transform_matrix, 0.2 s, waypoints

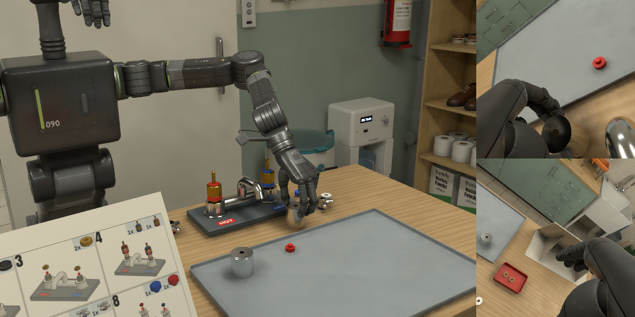R 436 39 1341, 0 0 -100, 100 0 0, 96, tips 15 -12 123, 21 106 124, 4 106 125, -13 107 122, -28 104 102. L 586 411 895, 0 0 -100, -99 -17 0, 37, tips 15 -21 124, 24 -74 125, 6 -73 125, -10 -40 63, -21 -39 56. Camera 1453 -177 1402, -84 43 -34, 46 88 -4
right matrix: -0.001 1.000 0.003 0.436 1.000 0.001 -0.004 0.039 -0.004 0.003 -1.000 1.341; gripper: 0.096; thumb: 0.015 -0.012 0.123; index: 0.021 0.106 0.124; middle: 0.004 0.106 0.125; ring: -0.013 0.107 0.122; little: -0.028 0.104 0.102
left matrix: 0.170 -0.985 -0.001 0.586 -0.985 -0.170 0.000 0.411 0.000 0.001 -1.000 0.895; gripper: 0.037; thumb: 0.015 -0.021 0.124; index: 0.024 -0.074 0.125; middle: 0.006 -0.073 0.125; ring: -0.010 -0.040 0.063; little: -0.021 -0.039 0.056

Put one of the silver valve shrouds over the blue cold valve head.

right matrix: 0.000 1.000 0.004 0.436 1.000 0.000 -0.004 0.039 -0.004 0.004 -1.000 1.341
left matrix: 0.170 -0.985 -0.001 0.586 -0.985 -0.170 0.000 0.410 0.000 0.001 -1.000 0.904; gripper: 0.022; thumb: 0.017 -0.042 0.119; index: 0.023 -0.061 0.122; middle: 0.005 -0.062 0.122; ring: -0.010 -0.040 0.060; little: -0.020 -0.040 0.055
